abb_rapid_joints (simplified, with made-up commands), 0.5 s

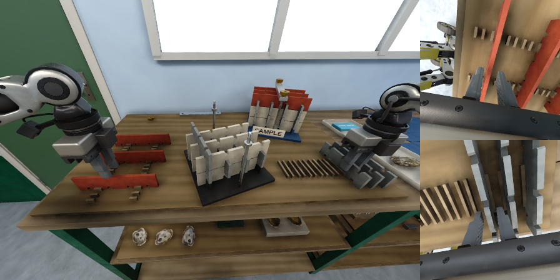R joints 116 54 -123 82 -73 81 10, 494 -357 902, -1 1 -100, 22 -98 -1, 24. L joints 99 78 -84 125 100 -101 -30, 331 314 942, 0 0 -100, 98 22 0, 24. Torso joints 323. Base. Head 10 36. Camera 127 15 1212, 80 14 -58, 17 -99 0
T_ROB_R: MoveAbsJ [116.1,53.7,-123.1,82.4,-72.8,81.2,10.1], v10, fine, tool0;
T_ROB_R: g_MoveTo 24.4;
T_ROB_L: MoveAbsJ [98.8,78.4,-83.6,125.2,100.3,-101.2,-29.6], v10, fine, tool0;
T_ROB_L: g_MoveTo 23.5;
Set_torso [322.9];
Set_base [0.0,0.0,0.0];
Set_head [9.6,35.5];

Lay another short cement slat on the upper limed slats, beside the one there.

T_ROB_R: MoveAbsJ [116.0,53.8,-123.0,82.5,-72.9,81.1,10.2], v10, fine, tool0;
T_ROB_R: g_MoveTo 0.4;
Set_base [0.1,0.0,0.0];
Set_head [9.5,35.5];
